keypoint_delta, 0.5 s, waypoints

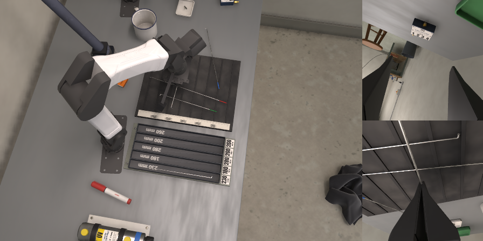R -21 975 488, 8 94 33, -97 0 24, 0. L 35 908 890, 71 70 -5, -8 15 99, 75. Camera 1032, -1 94 35, 100 1 0

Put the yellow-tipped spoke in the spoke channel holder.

R487483410539498469558498483
